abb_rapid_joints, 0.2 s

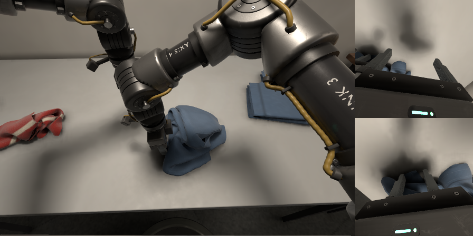R joints 108 -18 -117 96 -64 16 -74, 412 47 22, 1 -14 -99, 100 10 0, 47. L joints 116 16 -119 94 -67 23 82, 554 156 122, 0 0 -100, 100 10 0, 110. Torso joints 643. Base. Head 0 52. Camera 126 0 532, 62 0 -79, 0 -100 0
T_ROB_R: MoveAbsJ [108.0,-17.6,-117.5,96.3,-63.6,16.3,-73.8], vmax, fine, tool0;
T_ROB_R: g_MoveTo 47.0;
T_ROB_L: MoveAbsJ [115.6,16.4,-119.3,94.3,-66.5,22.8,81.8], vmax, fine, tool0;
T_ROB_L: g_MoveTo 110.0;
Set_torso [642.5];
Set_base [0.0,0.0,0.0];
Set_head [0.1,51.9];

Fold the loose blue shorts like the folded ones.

T_ROB_R: MoveAbsJ [107.5,-17.7,-117.9,95.9,-63.5,16.0,-73.9], vmax, fine, tool0;
